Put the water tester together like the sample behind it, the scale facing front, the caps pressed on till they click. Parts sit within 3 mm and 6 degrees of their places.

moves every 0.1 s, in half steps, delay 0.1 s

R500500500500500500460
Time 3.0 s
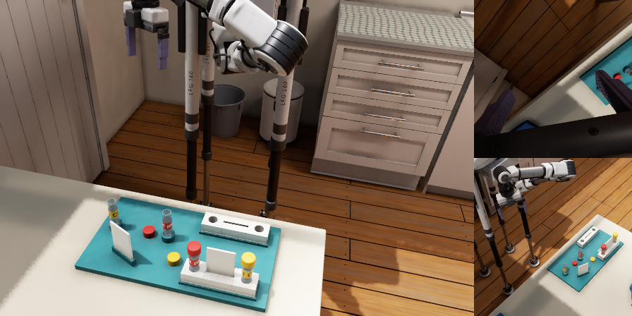C537 R449608489496599489573495432110e525582455

R505506488501512497460e513504500
R509518468506530494460e532512502
R517528447510548491500e546516506
R523534432511562488460e550514512
R525534425508570487460e545506515
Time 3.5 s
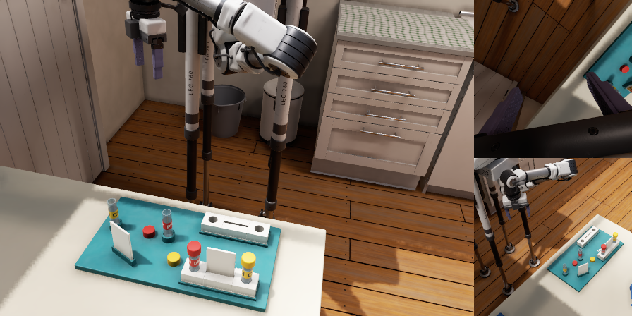C537 R451611483499600494558496419087e531584456

R525534421508572485462e533502513
R527534418505572484500e521502508
R527536418501572483500e514504504
R527536418498572482500e511496507
R526534416497572482500e512486511
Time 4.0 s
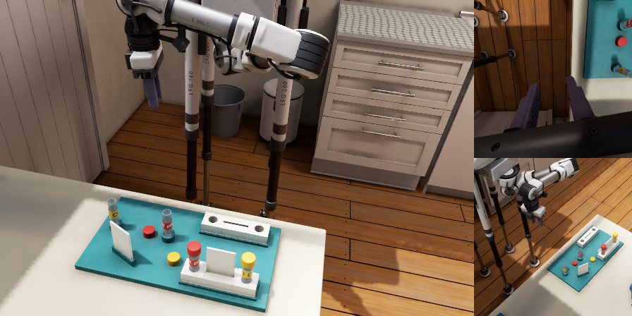C537 R459622460512599496491498400035e539586459

R525532414495572483500e511492509
R525534412493572483500e513512500
R523536413489572485500e516508505
R521538414487574485500e524502511
R520538416486574488500e533514511
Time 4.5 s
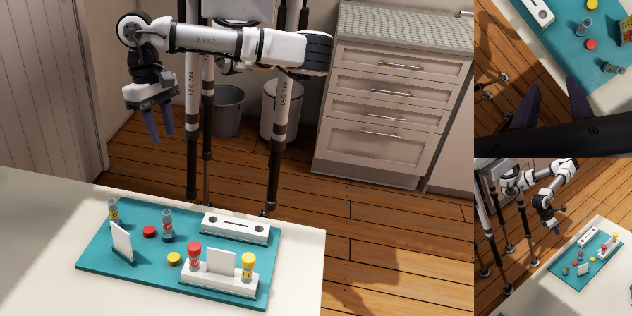C537 R466631437521596480433499426035e542586460

R518540417484572490500
R515542420483570493500
R512544425484568495500
R507540441484558497500
R504534461487544498500
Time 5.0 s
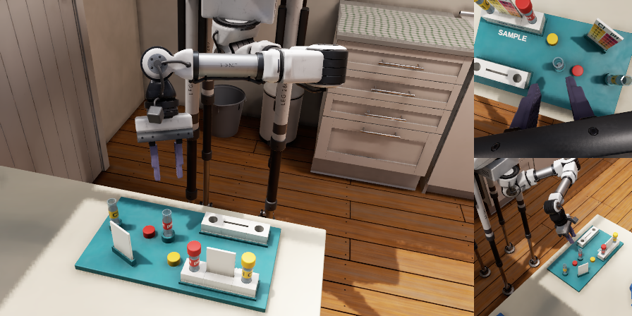C537 R471642416509590457402500480035e552594463

R500522479492528500500
R500510492496512501500
hold
hold
R497502499500500500500
R497520490
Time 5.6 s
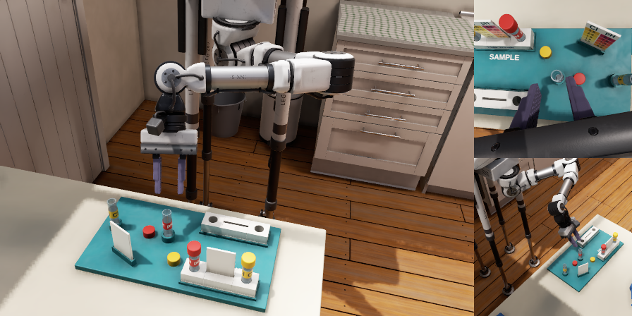C537 R471646412502588452400500497035e557599465

R496538480
R494550475
R494552475498500501500
R497550484
R498540492
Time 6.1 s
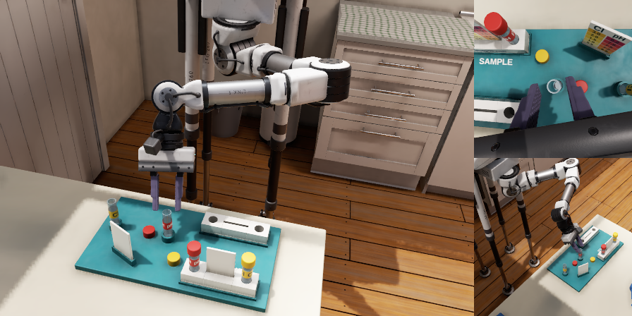C537 R470656407502588452400500497035e556603463

R499524498
hold
hold
R500498500500500500465
hold
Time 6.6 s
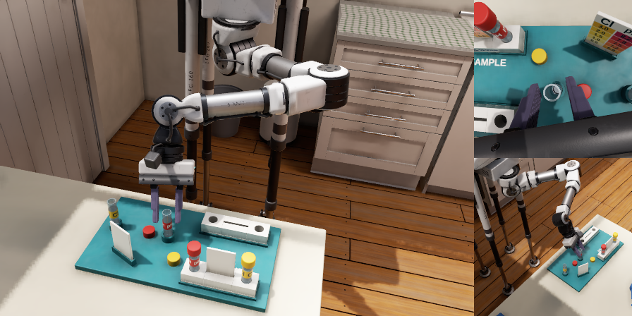C537 R470662406502587451400500497035e555606462

hold
hold
hold
hold
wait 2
R500480500
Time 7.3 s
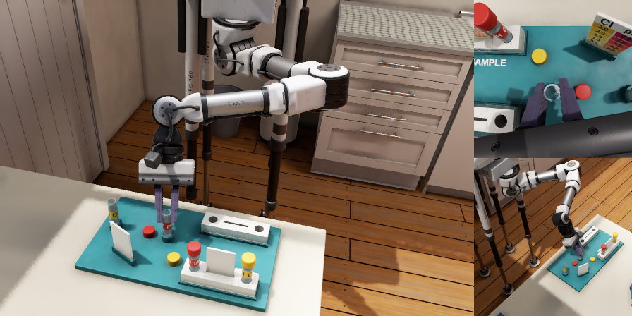C537 R470662406502587451400500497018e555606462

R503458501e501486504
R516448505
R533452513
R559464519
R577478526
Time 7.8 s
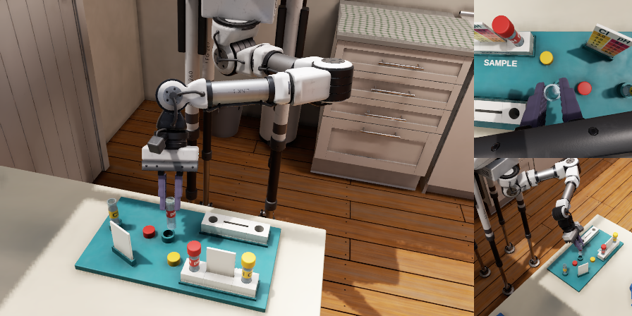C537 R473652408502587451400500497018e558602465

R582494527
R573504525
R556514518
R538516513
R519510507
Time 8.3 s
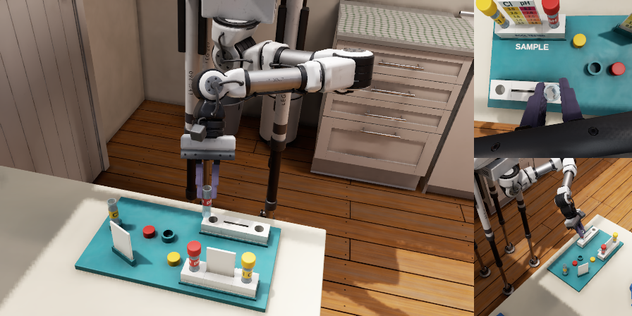C537 R491650414501587451400500497018e574603480

hold
hold
hold
R500502500
R499506498
R499510498
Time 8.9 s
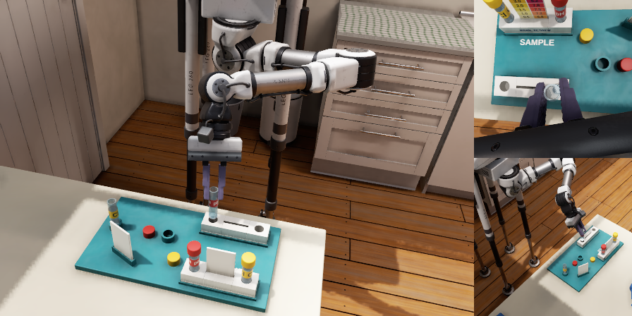C537 R495652415502587451400500497018e575603482

R500512500e501514497
R500512500
R500512500
R500510500
R498510501
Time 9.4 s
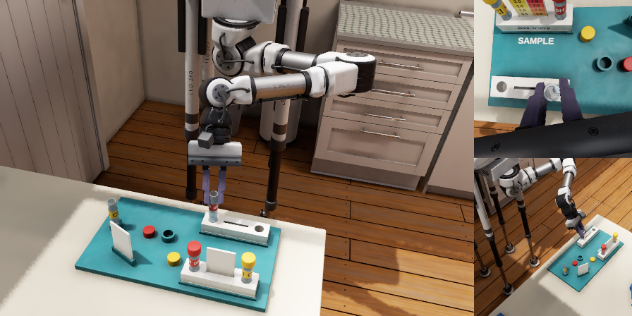C537 R495655415502587451400500497018e576606481

R500512500
R500512500
R500512500
R500510500
R501512502
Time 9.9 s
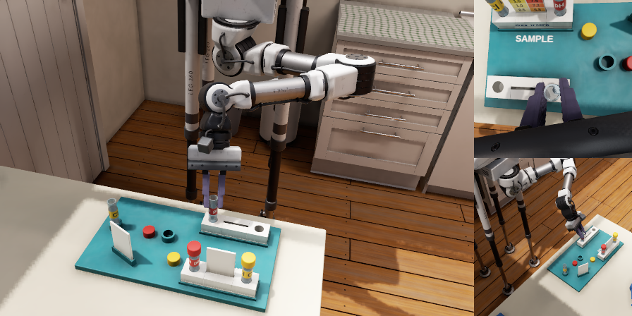C537 R495658415502587451400500497018e576607481

R501512502
R500510500
hold
R500500500
hold
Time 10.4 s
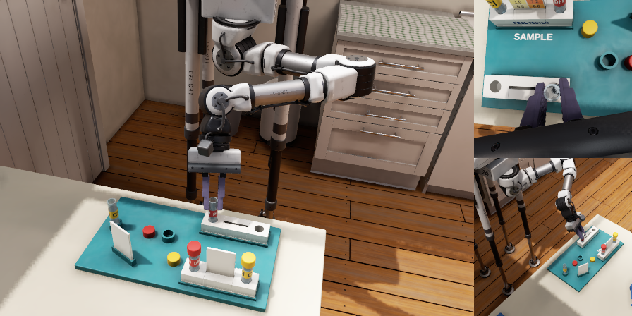C537 R495660415502587451400500497018e576608481

hold
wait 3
R499500498500500500517
hold
hold
hold
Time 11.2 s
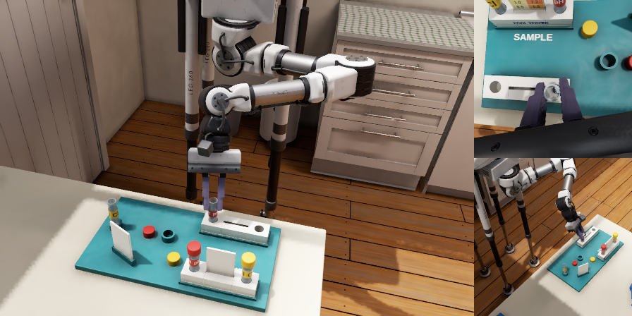C537 R494660415502587451400500497018e576608481

hold
hold
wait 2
R500476500
R500452500500498500507
R496446495500496500500
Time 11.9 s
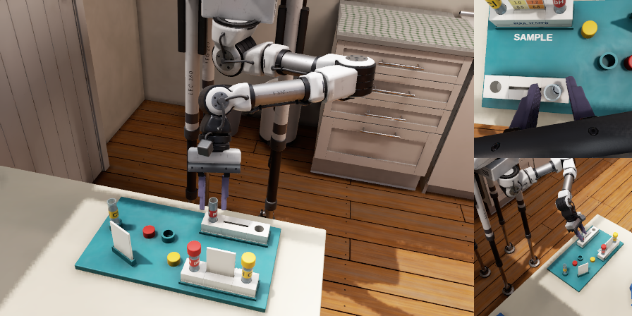C537 R494658415502587451400500497035e576607481

R488460487500494500500
R471490467500486500500
R455518449498480501500
R443542440498476501500
R443554438497474499500
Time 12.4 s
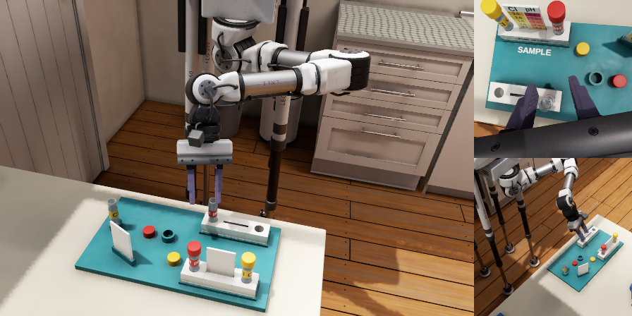C537 R489651408506587451401500487042e568602474

R447560443497474499500e422530432
R453560450497476499500e428536443
R465552463498480501500
R477538474498486501500
R489520487498492501500
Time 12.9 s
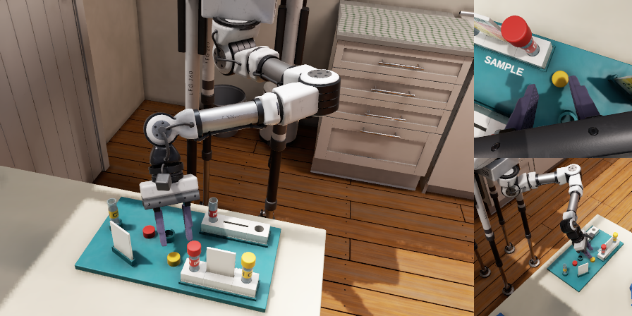C537 R476666395517586453406500466042e549609457

R497508497
hold
hold
R504512492
R507522487502500499500
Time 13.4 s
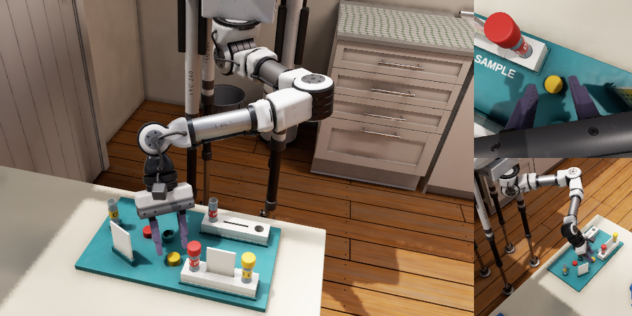C537 R475669393519586453407500462042e547610456

R505528490
R501524496
R500516500
hold
hold
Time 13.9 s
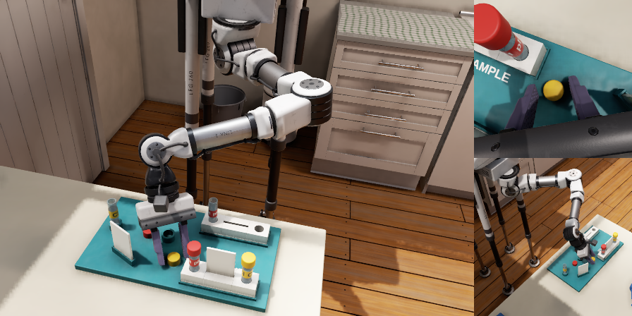C537 R476674391519586454407500462042e546613455

R500498500500500500460
R500500500500500500460
R500500500500500500460
R500500500500500500463
hold
hold
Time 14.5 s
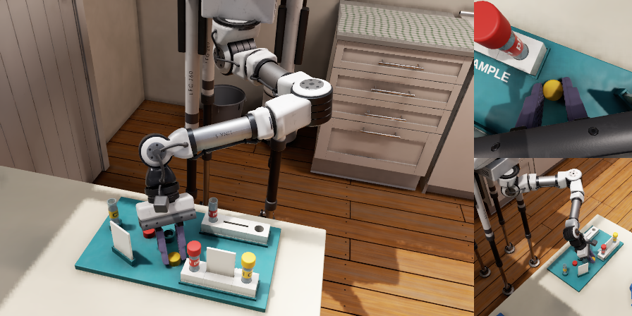C537 R476674391519586454407500462026e546613455

hold
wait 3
R494476502500506500500
R485452507500512500500
R467438521500520500500
R446438534500526500500
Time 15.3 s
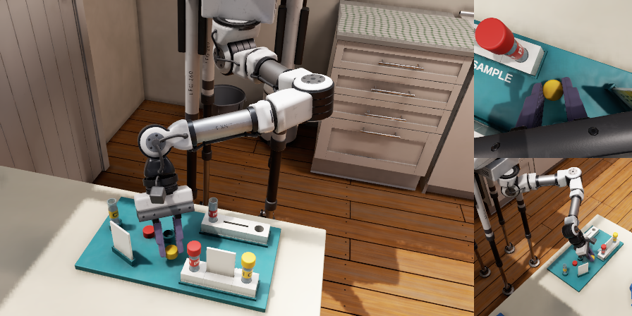C537 R474668392516586452405500468025e547610456

R432446544500530500500e486478496
R425456549500532500500
R422464552500532500500
R420470552500530500500
R423476549500528500500
